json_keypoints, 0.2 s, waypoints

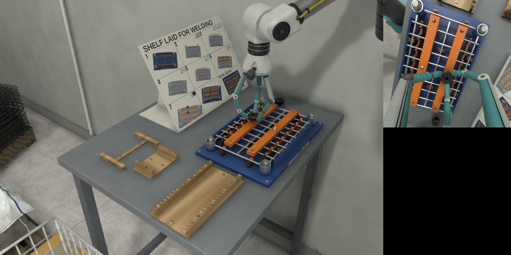R 114 -581 78, 1 0 -100, 40 -92 0, 29, tips 0 -21 199, 18 10 199, -18 11 199. Base. Camera 522 266 640, -20 -81 -55, -96 26 -3
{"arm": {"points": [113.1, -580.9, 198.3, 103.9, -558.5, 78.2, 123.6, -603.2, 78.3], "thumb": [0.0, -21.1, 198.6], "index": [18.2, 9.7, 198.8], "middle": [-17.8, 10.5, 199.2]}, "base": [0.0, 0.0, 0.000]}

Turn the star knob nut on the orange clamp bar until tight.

{"arm": {"points": [112.4, -580.5, 198.2, 116.3, -564.1, 78.2, 109.7, -597.3, 78.3], "thumb": [0.0, -7.8, 195.3], "index": [0.4, 3.7, 192.9], "middle": [-3.7, -2.2, 193.2]}, "base": [0.1, 0.1, 0.000]}
